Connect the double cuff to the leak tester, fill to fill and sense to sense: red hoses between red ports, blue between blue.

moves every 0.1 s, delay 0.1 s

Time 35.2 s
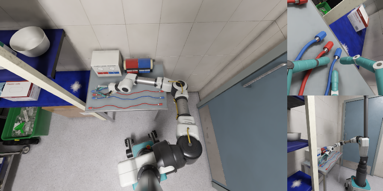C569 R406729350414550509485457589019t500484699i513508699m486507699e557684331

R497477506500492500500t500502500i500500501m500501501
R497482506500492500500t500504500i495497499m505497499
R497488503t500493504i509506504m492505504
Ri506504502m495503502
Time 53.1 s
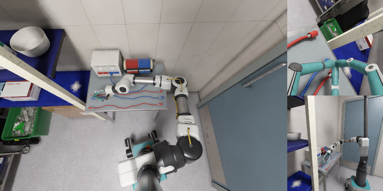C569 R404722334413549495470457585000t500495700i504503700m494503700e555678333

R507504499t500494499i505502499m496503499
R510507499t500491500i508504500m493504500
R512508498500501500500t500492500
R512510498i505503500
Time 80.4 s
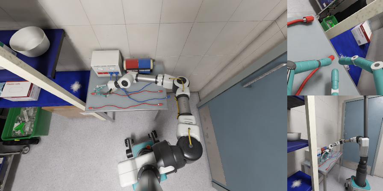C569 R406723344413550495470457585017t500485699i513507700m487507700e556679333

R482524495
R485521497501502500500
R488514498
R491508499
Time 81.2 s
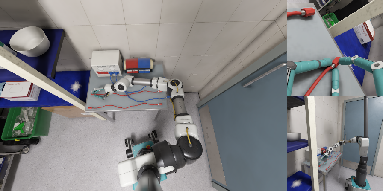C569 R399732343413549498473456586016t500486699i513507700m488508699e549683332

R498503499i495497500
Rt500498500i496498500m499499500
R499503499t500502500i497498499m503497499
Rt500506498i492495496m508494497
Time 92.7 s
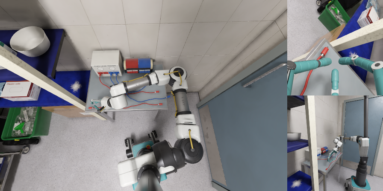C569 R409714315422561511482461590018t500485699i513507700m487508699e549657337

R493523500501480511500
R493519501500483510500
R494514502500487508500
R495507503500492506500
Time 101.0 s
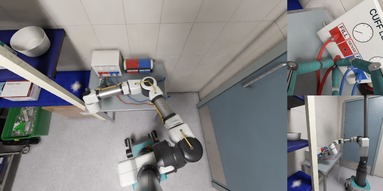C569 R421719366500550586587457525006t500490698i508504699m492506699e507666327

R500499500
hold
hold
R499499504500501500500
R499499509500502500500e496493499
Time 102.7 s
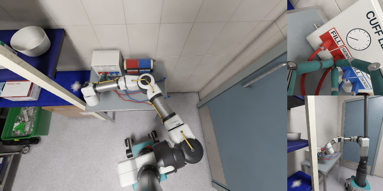C569 R421719377504551586588457522006t500490698i506503698m491505699e504655326

R504498512e502494501
R505498515e502490501
R506497517e502489501
hold
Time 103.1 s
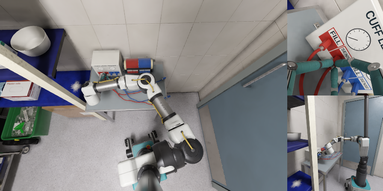C569 R422719378503552586588457522006t500489698i505503698m490504699e504653327

R504499511
R502500505
R499501500
R499501496
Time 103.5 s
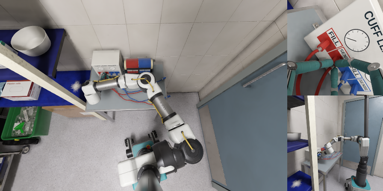C569 R422719379503552585588457522005t500489698i505503698m490504699e504652327

R499501495
R499500495
hold
hold
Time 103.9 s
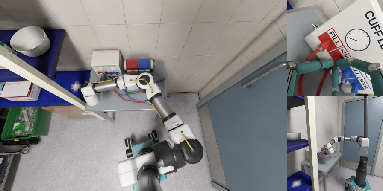C569 R421719377504551586588457521005t500491698i506504698m492506699e502652325

Rt500505499
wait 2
Rt500504499i495497498m505495498
Rt500499500i500500499m501497499
Rt500495501i505503501m496500500
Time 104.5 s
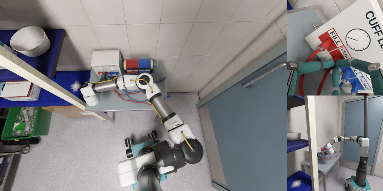C569 R421719377504551586588457521004t500491699i506504698m493506699e502652325

Rt500494501i507504502m494501501
Rt500495501i507504502m494501501
Ri503502500
R500498498i501500500
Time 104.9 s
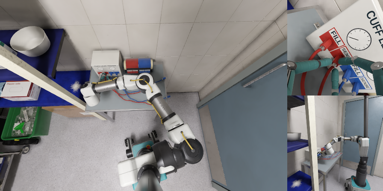C569 R421719376504551586588457521018t500485700i513508700m487507700e502652325

R500495497m500500499
R500490492m501500500
R500483487
R504479480499501500500e499483499
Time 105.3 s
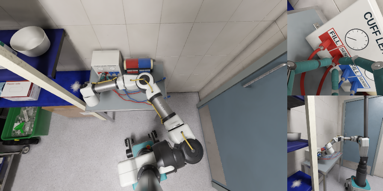C569 R421717374504551586588457521017t500485700i513507700m487507700e502651325

R512476474498503500500e501474499
R524478470497505500500e508472502
R537485468496506500500e514470504
R548492468495508500500e519467505
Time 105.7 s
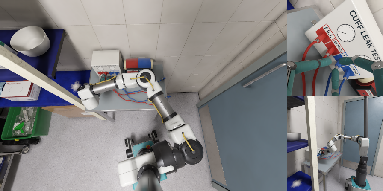C569 R426710367506553585589458520017t500485700i513507700m488507700e503644325

R554496468493511500500e516462501
R557497468492513501500e516458498
R557497468491515501500e515456495
R558498468491517502500
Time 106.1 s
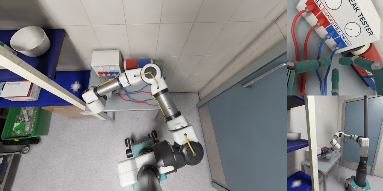C569 R447709354517560578591461511017t500485700i513507700m488507700e511627326

R557498468490519502500
R557499469491521502500
R555498470491521503500e518463492
R553499471493522503500e515462490
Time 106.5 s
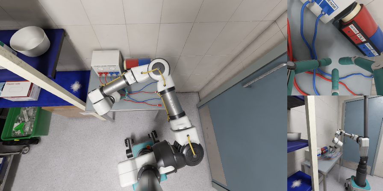C569 R468710342530569566593464495017t500485700i513507700m488507700e519621326

R551497472495523503500e516471493
R549499472496524502500e518488500
R547500475497524500500e515488499
R544499475499523499500e512491499
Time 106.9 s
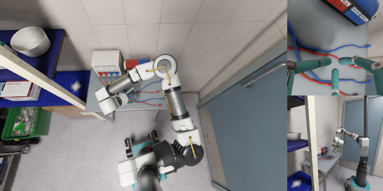C569 R484710334542573554591466474017t500485700i513507700m488507700e523613325

R542499475501523498500e511495501
R540500478502523497500
R538501480503523495500
R533504482504522493500
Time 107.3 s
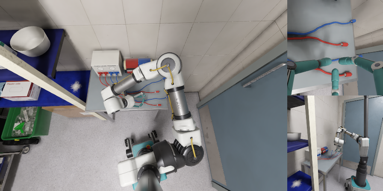C569 R499710326557571541580465451017t500485700i513507700m488507700e527610325

R526509487504521491500
R519515493504520490500
R513521497504520490500
R510523501504519489500
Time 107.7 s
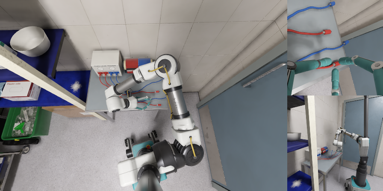C569 R509713321572563528561461431017t500485700i513507700m488507700e525615327

R508523502503519489500
R506520502503516490500
R504516502502512493500
R502510500502507495500
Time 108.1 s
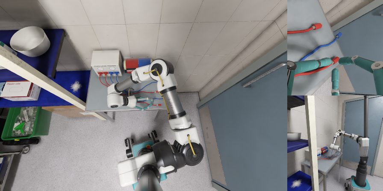C569 R513721321585552512538457418017t500485700i513507700m488507700e519627329

hold
R500501499500501499500
hold
hold
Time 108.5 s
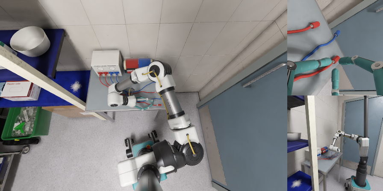C569 R514722321586550510535456417017t500485700i513507700m488507700e519629330

hold
R507502498500504500500
R515505497500507500500
R524511496500510500500
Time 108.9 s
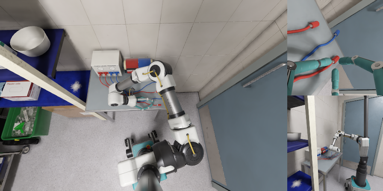C569 R516723320586550507532456416017t500485700i513507700m488507700e521630331

R527515496500511500500
R524519497
R518520498
R512517498
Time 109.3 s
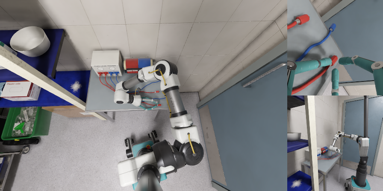C569 R524729319587550499524456413017t500485700i513507700m488507700e527634333

R508511498
R507505499
R506502499
Rm499500500
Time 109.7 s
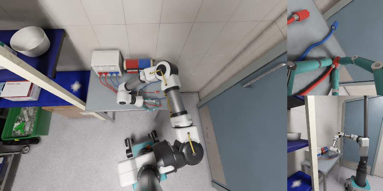C569 R527732319587550499524456413016t500486699i513507700m488508699e529636334

R503502499t500502500i497499500m502498500
Rt500504501i495498500m504497500
R502503499i495497500
Rt500497501i495497500m498499500
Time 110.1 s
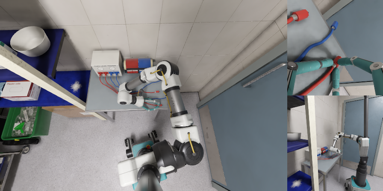C569 R527732319587550499524456413010t500490699i510506700m491507700e529636334

R501503499t500502499i495497498m504496498
Rt500506497i490494495m509493496
Rm508493497
R500502498i491495496
